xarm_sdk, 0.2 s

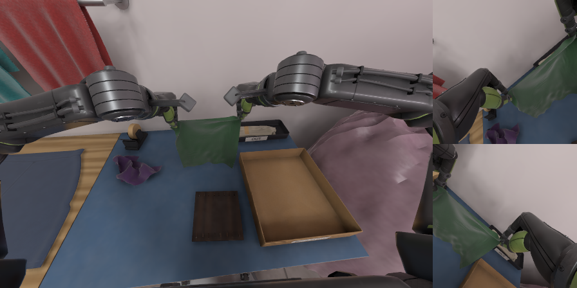R 477 -99 1082, 26 4 -97, 93 25 26, 0, tips 12 41 125, 17 50 125, 6 45 63, -10 43 56, -22 42 51. L 466 107 1067, 24 -3 -97, -96 11 -24, 0, tips 18 -39 125, 17 -51 126, 6 -45 63, -10 -43 56, -22 -42 51. Base. Head -3 46. Camera 103 -4 1344, 69 -4 -72, -5 -100 0
right.set_servo_cartesian([477.1, -98.8, 1082.1, 165.0, 1.5, 104.3])
right.set_gripper_position(0)
right.move_thumb(12.0, 40.6, 124.8)
right.move_index(16.9, 49.6, 125.1)
right.move_middle(6.3, 44.8, 62.7)
right.move_ring(-10.0, 43.2, 55.7)
right.move_little(-21.8, 41.8, 50.7)
left.set_servo_cartesian([465.7, 107.0, 1067.5, -166.1, 0.0, -96.3])
left.set_gripper_position(0)
left.move_thumb(17.7, -39.3, 125.3)
left.move_index(16.6, -51.5, 125.6)
left.move_middle(6.5, -44.9, 62.7)
left.move_ring(-10.0, -43.3, 55.8)
left.move_little(-21.9, -41.6, 50.8)
base.move(0.0, 0.0, 0.0)
head.move(-2.9, 46.1)

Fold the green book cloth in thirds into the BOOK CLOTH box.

right.set_servo_cartesian([476.9, -101.1, 1077.7, 165.1, 2.0, 101.6])
right.move_thumb(17.4, 63.0, 116.1)
right.move_index(20.7, 29.2, 116.0)
right.move_middle(6.3, 44.6, 62.8)
right.move_ring(-10.1, 43.4, 55.6)
right.move_little(-21.4, 41.8, 50.7)
left.set_servo_cartesian([467.6, 104.9, 1071.5, -165.7, 1.9, -96.6])
left.move_thumb(17.4, -63.1, 115.5)
left.move_index(20.7, -29.7, 115.6)
left.move_middle(6.5, -44.6, 62.8)
left.move_ring(-10.2, -43.5, 55.6)
left.move_little(-21.6, -41.6, 50.7)
base.move(0.0, 0.1, 0.0)
